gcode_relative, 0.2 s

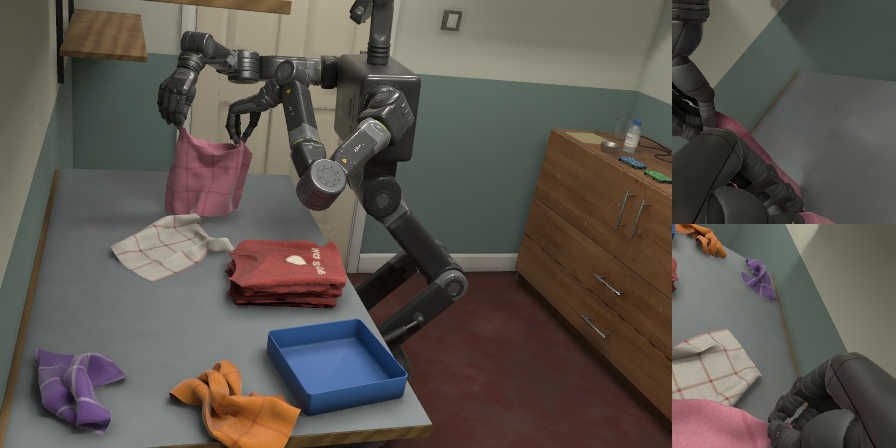R 554 138 247, 7 16 -98, 41 90 18, 0, tips 20 52 120, 21 63 127, 4 44 123, -13 48 122, -28 50 109. L 398 145 217, 9 -4 -99, -91 41 -10, 0, tips 16 -40 125, 21 -54 127, 4 -50 126, -13 -47 122, -28 -49 109. Base. Camera 636 1921 784, -26 -88 -40, -96 23 13

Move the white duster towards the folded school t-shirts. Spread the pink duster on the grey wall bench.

T1 G91 G1 X7.7 Y20.0 Z6.8
T2 G91 G1 X7.7 Y19.9 Z3.9
